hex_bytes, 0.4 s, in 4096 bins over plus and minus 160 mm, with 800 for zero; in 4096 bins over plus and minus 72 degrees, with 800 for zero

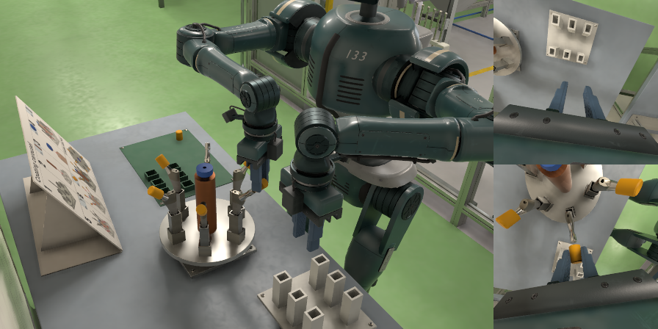R 35 651 867, 3 100 -1, 50 0 87, 21. L 108 603 646, 1 100 -1, 51 -1 -86, 31. Base. Camera 895, 1 57 82, 100 -1 0

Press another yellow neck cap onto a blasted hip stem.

8A57FC8CD800800800FF1800800800800800800B8C800800800
